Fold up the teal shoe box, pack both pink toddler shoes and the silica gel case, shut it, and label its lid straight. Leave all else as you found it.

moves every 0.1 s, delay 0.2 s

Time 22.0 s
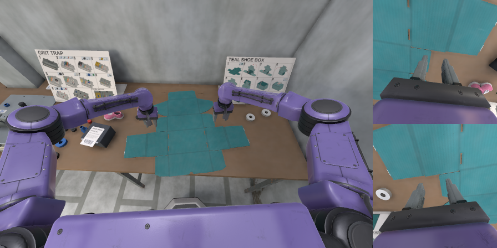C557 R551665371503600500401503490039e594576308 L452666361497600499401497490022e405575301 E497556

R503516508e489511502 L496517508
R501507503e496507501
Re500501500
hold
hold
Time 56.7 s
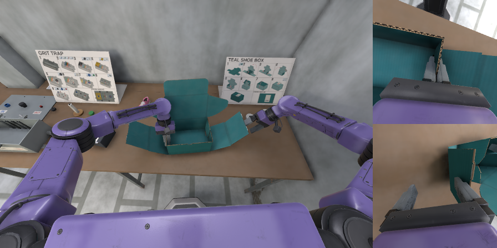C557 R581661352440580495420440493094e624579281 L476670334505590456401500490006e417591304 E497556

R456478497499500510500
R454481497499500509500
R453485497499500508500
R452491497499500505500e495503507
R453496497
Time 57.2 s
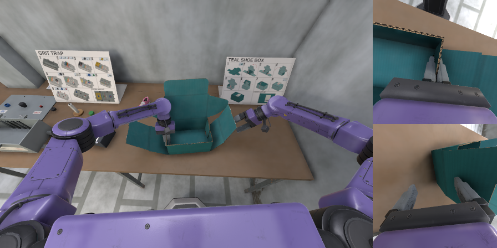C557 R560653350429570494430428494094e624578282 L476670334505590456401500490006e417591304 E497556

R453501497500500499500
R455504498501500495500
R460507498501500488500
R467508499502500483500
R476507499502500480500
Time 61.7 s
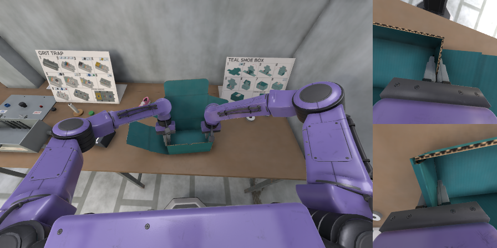C557 R534674348504600501400504491015e585566312 L477671334504590457400500490006e417591304 E497556

R502513501
R502514501
hold
hold
hold
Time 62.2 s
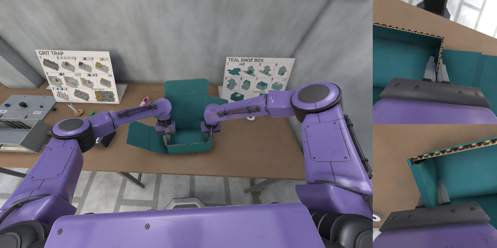C556 R534675348504600501400504492016e585566313 L477671334504590457401500490006e417591305 E497556

R502509502500500500503 L498503498497500499500
R502506502 L498502498497500499510
L498502498497500500506
L499502498
R501506502 L499503499498500500500
L500503500499500500503
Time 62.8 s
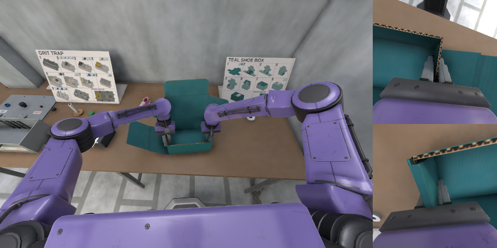C557 R534675348504600501400504492019e585566313 L477670333505590457401501490012e417591304 E497556

L500502501
L499496502
L499476504
L498455507e489477501
R501506501 L491443509502500499500e481470499
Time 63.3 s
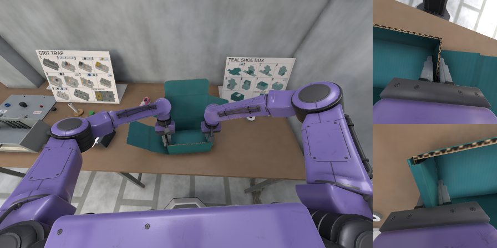C557 R534675348504600501400504492019e585566312 L476670333505590456400500490015e417591304 E497556

L481444508505499498500e470471492
L465455507511499495500e452475479
L451466507515498494540e442484467
L443475506518498493540
L441477506519498492540
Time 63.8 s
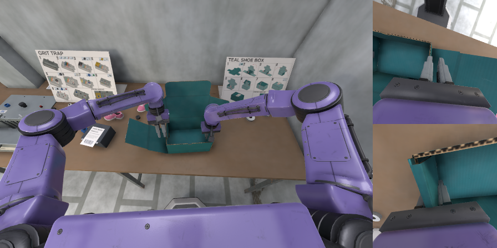C557 R534675348504600501400504492019e585566312 L470648336508592463401504489015e405579301 E497556

R502506501500500500500 L442478506519499492538
L442480506518499492500e455498441
L442489504515499491500
L441502502511498489500
L443515500507499486500
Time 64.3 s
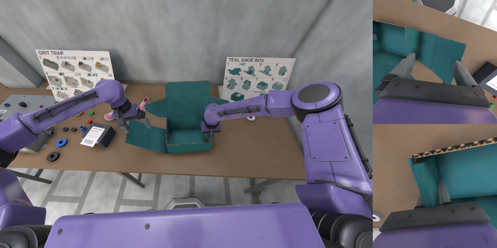C557 R534675348504600501400504492019e585566312 L443636338521597492403521491093e379575278 E497556

L447526498503499485500
L459538498502500484500
L473545499501500485500
L487535500501500490500
hold
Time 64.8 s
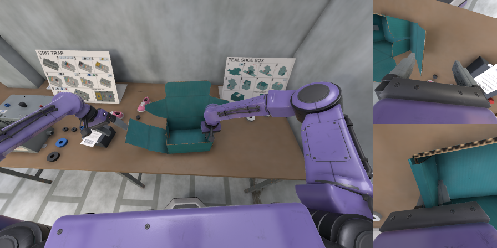C557 R534675348504600501400504492019e585566312 L418643338542590504410543492093e370577258 E497556

hold
L501500501
hold
hold
hold
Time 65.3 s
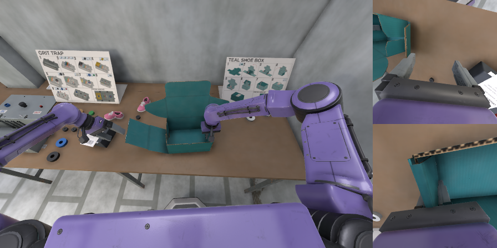C557 R534675348504600501400504492019e585566312 L414652337550586505414551493093e370579257 E497556

L501501502
L502501503
hold
hold
hold
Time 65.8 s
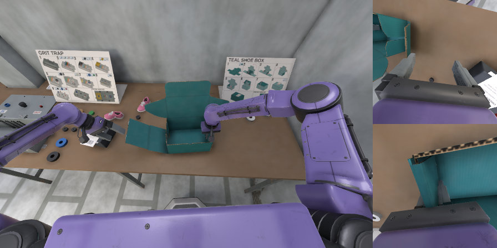C557 R534675348504600501400504492019e585566312 L415652338550586505414550493093e370579257 E497556

L513512505500501497500
L526524509500501494500e507516516
L536530511500501492500
L539525511501501491500
L542508508501501490500
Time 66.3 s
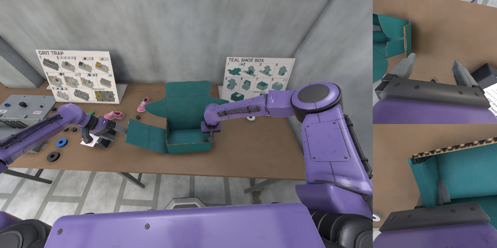C557 R534675348504600501400504492019e585566312 L419656339553585504416553494093e372581261 E497556

L546492506501500489500
L546479505501500490500
L545477504501500490500
L546480504501500491500
L547484504500500492500e507507511
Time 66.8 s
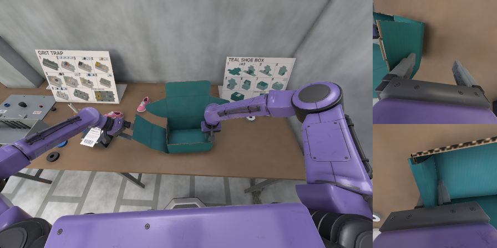C557 R534675348504600501400504492019e585566312 L438658342566575505425566495093e375585267 E497556

L548489505500500494500
L549494504
L548499504500500500500
L547503504500500505500
L541506504500500511500e519497528
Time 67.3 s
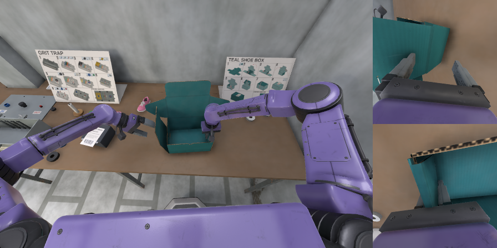C557 R534675348504600501400504492019e585566312 L460651344574567505433574496093e378588273 E497556

L534507504499500516500e522491531
L526507503498500520500e523488530
L519507502498500521500e525485530
L513508502499500522500
L509509502499500522500
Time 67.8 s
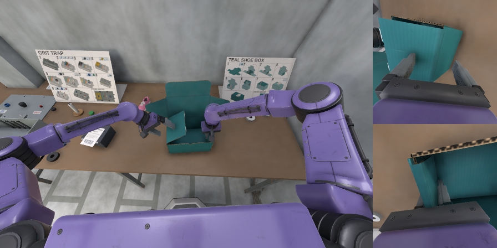C557 R534675348504600501400504492019e585566312 L478653345561579504421561495093e388585286 E497556

L507510502499500522500
L505511502498500522500
L504514502498500523500
L504518501498500523500e540494522
L504526501499500522500
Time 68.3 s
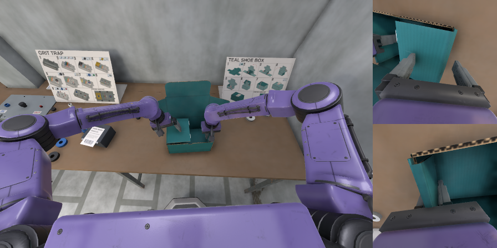C557 R534675348504600501400504492019e585566312 L482657345531595502405531494093e401578298 E497556

L503532501499500521496
L497531501499500519500
L489524501499500516474
L485515500499500511500
R500506500 L486509500500500506490e501503500
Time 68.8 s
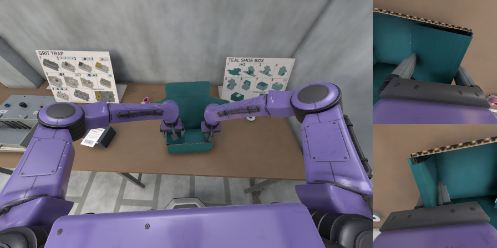C557 R534676348504600501400504492019e585566312 L483669345497600500400497493089e420578307 E497556

L488504500500500503482
L491501500500500501478
L492500500499500500500
L496501500499500499490
L496500501500500498500
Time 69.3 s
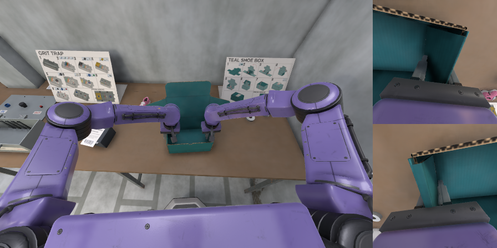C557 R534675348504600501400504492019e585566312 L477672345487599500401487493034e421578308 E497556

L497501501500500499491
hold
L498501501500500501493
hold
L499501501500500501500
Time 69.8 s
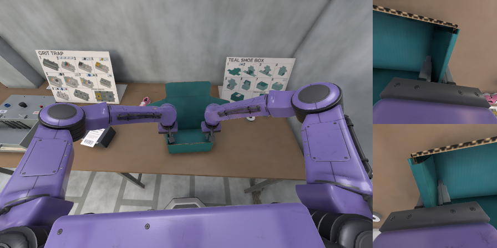C557 R534675348504600501400504491019e585566312 L476672345491600500401491493020e418578307 E497556

L500501501500500499500
L500501501500500498500
L500501501500500499496
L499500501500500500509
hold
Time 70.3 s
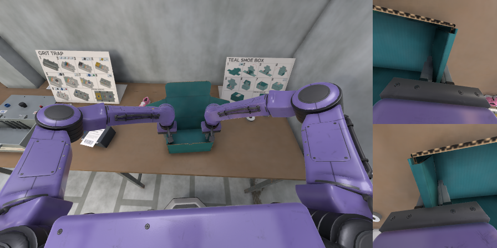C557 R534675348504600500400504491019e585566312 L476672345495600500400495493015e416578306 E497556

L499500501
hold
hold
hold
R500502500500500499503
R500498500500500499511e502499499 L499501501
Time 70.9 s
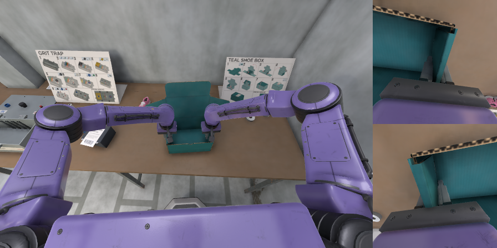C557 R534675348504600500400504492019e585566312 L476672345496600500400496493016e415578306 E497556

R500494500e504496498 L499503501
R499487500e506493497 L500506500500500500500
R499470500e508482495 L500509500
R500453501e512471491 L499510500499500500500
R500443500e514466488 L500509500
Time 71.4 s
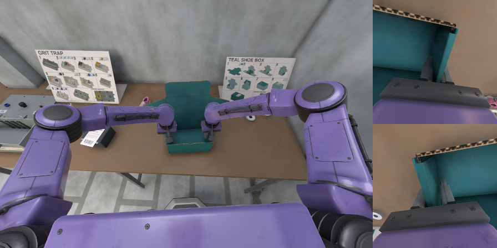C557 R534672347505600501400505492030e586565311 L476672345496600501400496493016e415578305 E497556

R500444500e512470488 L500508500
R499462500e508480491 L500509500
R499482501e503491496 L500510500
R500497501e500497499 L500512500
L499513500
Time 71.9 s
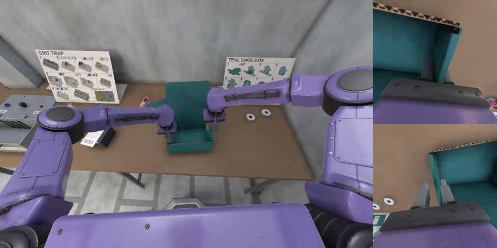C557 R534650348505600501400505492030e591552307 L476674346497600500400497493016e416580306 E497556

hold
hold
hold
hold
hold
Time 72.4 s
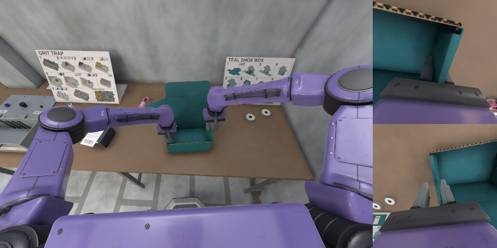C557 R534649348505600501400505492030e591551307 L476675346496600500400496493016e416580306 E497556

hold
R500501503
hold
R499501503
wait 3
L499512500
hold
